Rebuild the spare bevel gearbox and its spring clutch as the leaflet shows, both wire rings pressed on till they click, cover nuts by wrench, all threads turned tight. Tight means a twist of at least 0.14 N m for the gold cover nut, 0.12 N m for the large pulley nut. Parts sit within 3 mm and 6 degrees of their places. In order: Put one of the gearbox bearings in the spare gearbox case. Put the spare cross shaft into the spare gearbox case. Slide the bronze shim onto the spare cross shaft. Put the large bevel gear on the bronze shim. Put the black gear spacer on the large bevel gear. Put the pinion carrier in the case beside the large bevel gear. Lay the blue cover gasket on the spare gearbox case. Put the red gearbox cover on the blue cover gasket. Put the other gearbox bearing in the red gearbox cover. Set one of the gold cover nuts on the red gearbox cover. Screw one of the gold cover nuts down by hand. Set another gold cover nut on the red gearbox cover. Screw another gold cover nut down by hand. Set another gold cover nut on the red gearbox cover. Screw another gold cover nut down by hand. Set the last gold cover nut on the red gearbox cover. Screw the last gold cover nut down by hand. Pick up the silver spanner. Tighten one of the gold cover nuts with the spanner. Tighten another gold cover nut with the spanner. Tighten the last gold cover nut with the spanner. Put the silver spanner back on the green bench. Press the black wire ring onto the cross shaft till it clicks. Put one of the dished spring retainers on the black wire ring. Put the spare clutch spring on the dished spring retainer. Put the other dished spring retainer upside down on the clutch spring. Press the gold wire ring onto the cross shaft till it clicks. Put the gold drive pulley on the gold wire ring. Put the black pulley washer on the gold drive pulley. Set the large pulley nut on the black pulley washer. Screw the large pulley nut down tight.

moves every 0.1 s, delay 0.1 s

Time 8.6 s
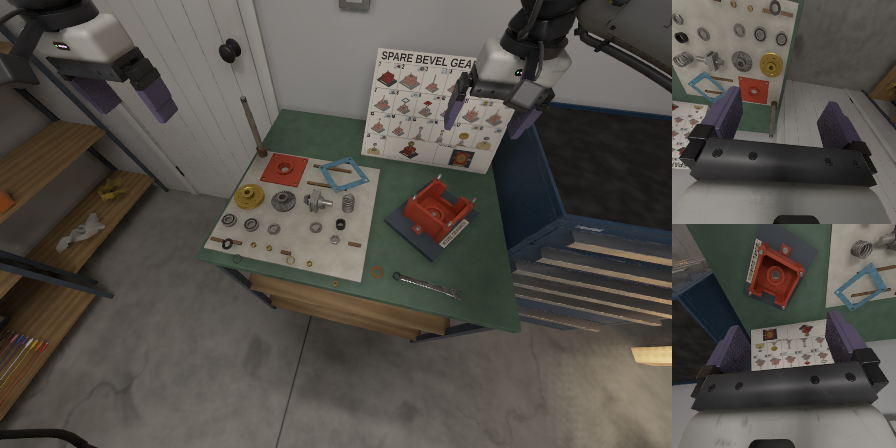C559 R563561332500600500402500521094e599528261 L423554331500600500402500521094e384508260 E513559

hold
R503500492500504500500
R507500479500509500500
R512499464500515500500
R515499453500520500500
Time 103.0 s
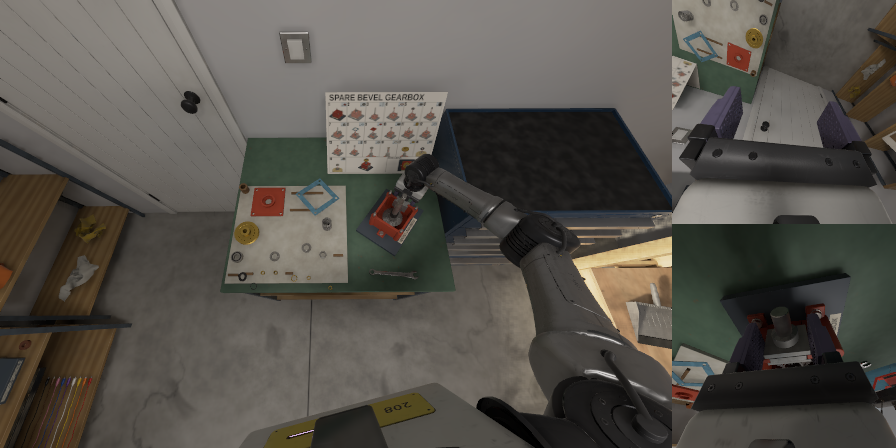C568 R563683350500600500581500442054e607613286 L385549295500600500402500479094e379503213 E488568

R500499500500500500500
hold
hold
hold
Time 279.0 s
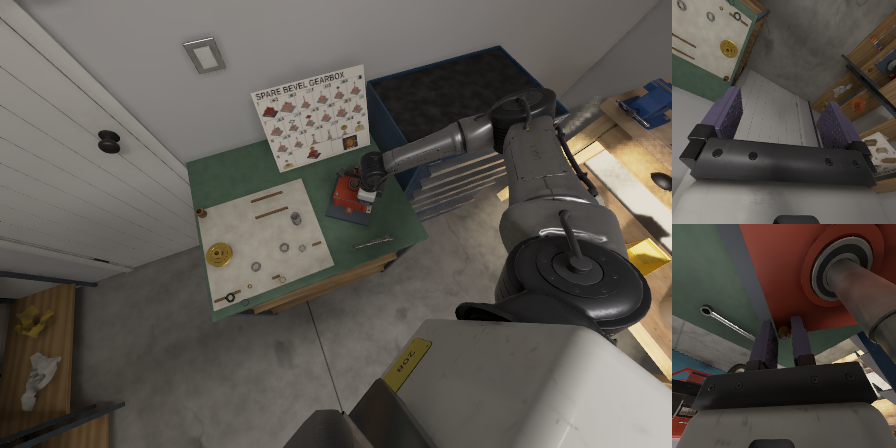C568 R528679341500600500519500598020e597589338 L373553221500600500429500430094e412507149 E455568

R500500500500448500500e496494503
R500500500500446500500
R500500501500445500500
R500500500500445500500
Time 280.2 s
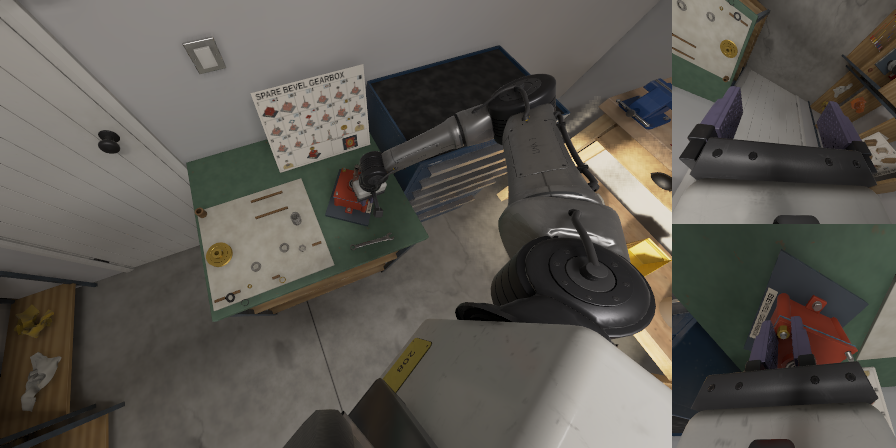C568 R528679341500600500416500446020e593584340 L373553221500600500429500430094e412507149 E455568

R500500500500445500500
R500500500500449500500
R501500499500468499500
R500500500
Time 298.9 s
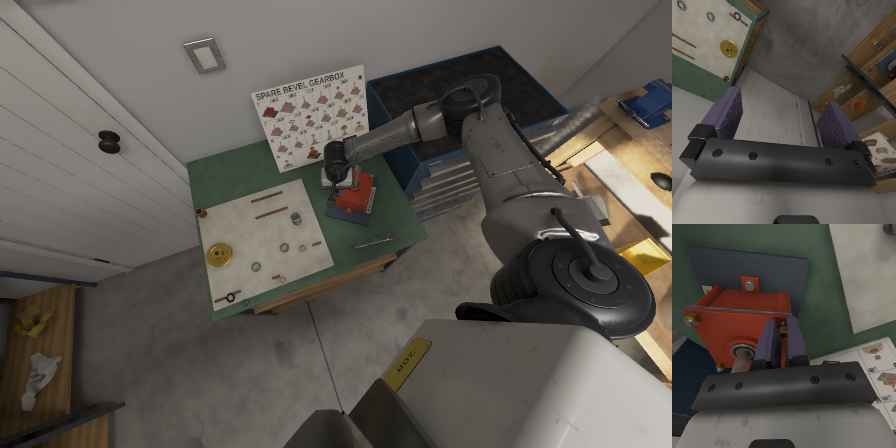C568 R502677348500600500400500499012e571587344 L373553221500600500429500430094e411507149 E455568

hold
hold
R500504500
R500507500500503500500
R500506499500521500500
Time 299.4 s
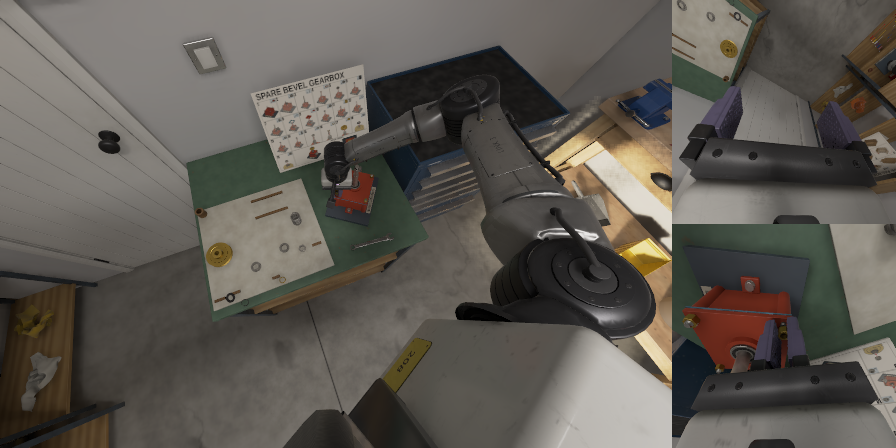C568 R502678348500600500400500500012e571588344 L373553221500600500429500430094e411507149 E455568

R499502499500541500500
R499502499500551500500
R499502499500553500500e502504499
R499502499500554500500
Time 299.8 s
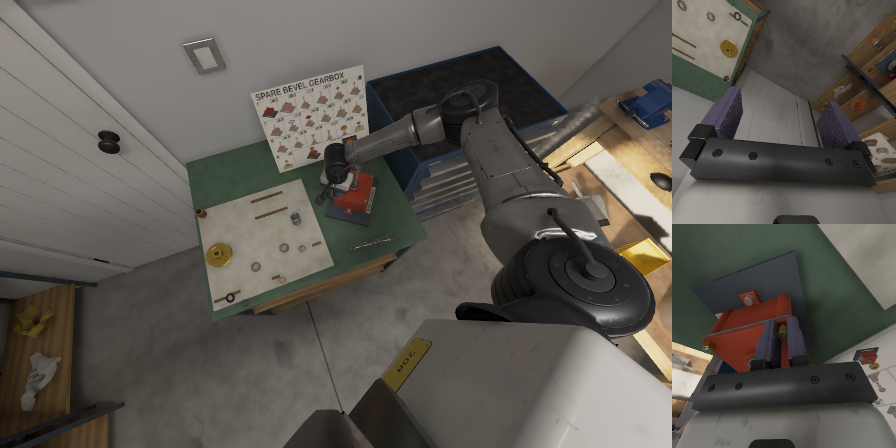C568 R502679348500600500415501553012e572590343 L373553221500600500429500430094e411507149 E455568

R499502499500554500500
R499502499500554500500
R498502500500554500500e501504499
R498502500500554500500
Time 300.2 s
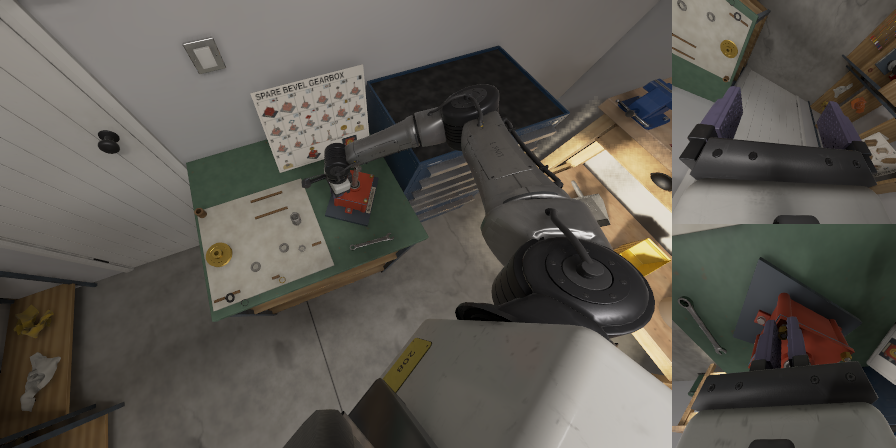C568 R502678348500600500477500597012e573592343 L373553221500600500429500430094e411507149 E455568

R498502500500554500500
R498502500500554500500
R498502500500554500500
R498502500501554500500e500503499
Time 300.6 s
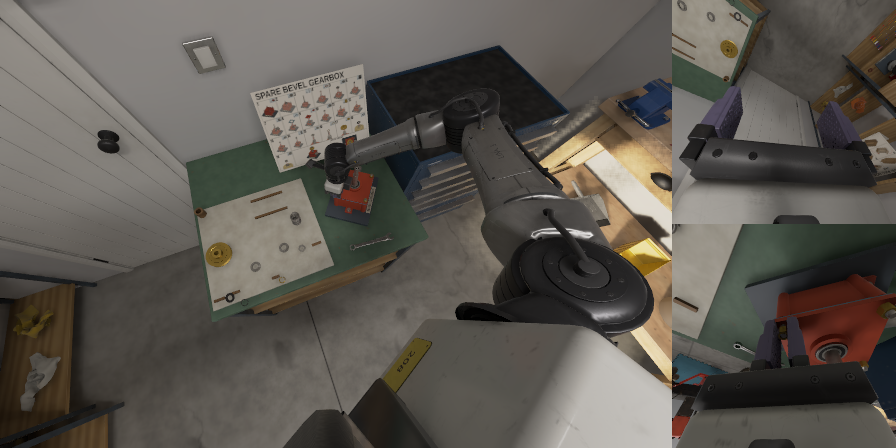C568 R502678348500600499551500586012e574594342 L373553221500600500429500430094e411507149 E455568

R499502500501553500500
R499501501500553500500
R499501501500554500500
R499501501500554500500
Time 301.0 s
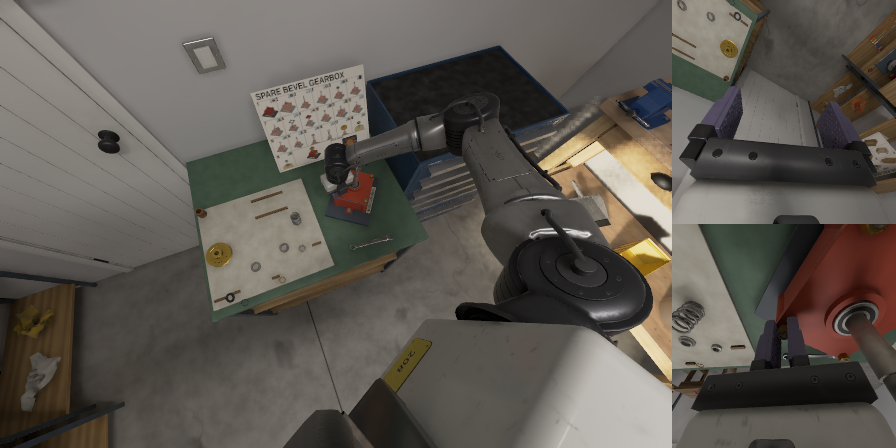C568 R502678348500600500596500527012e575596342 L373553221500600500429500430094e412507149 E455568

R499501501500551500510
R499501501500533500508
hold
hold
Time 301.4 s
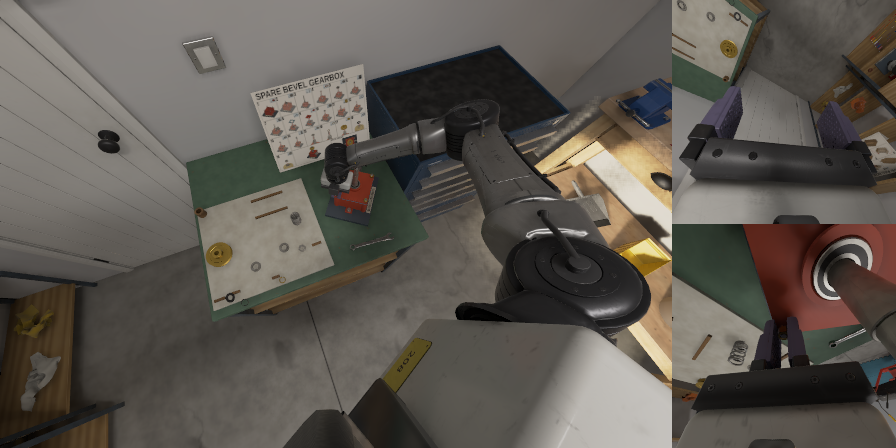C568 R502678348500600499596500470012e576598341 L373553221500600500429500430094e412507149 E455568

hold
hold
hold
R501500499
R501500499500497500500
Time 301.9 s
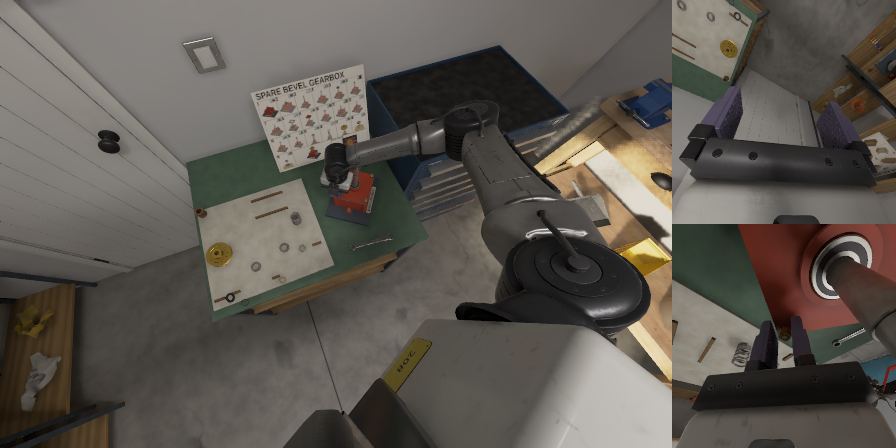C568 R502679348500600499595500470020e576598341 L373553221500600500429500430094e412507149 E455568

R501500499500480500500e498495502
R500500500500460500500
R499500501500449500500
R499500500500447500500
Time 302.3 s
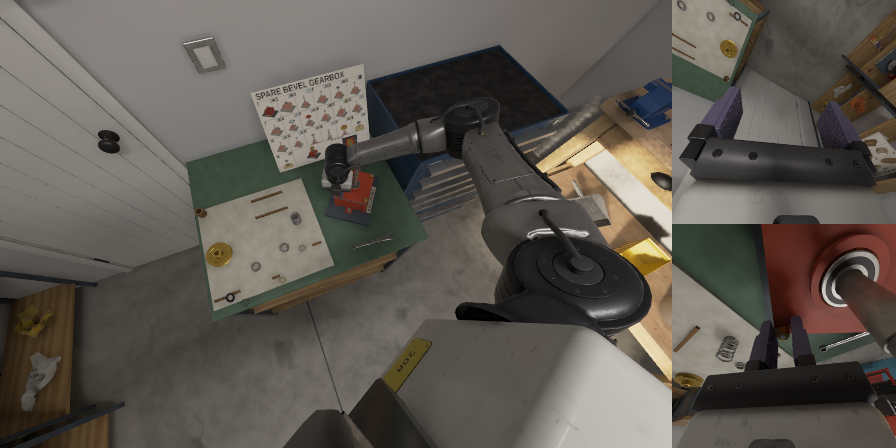C568 R502679348500600499600500508020e575596342 L373553221500600500429500430094e412507149 E455568

R500500500500448500500
R500500500500447501500e497494502
R500500500500447501500
R500500500500447500500
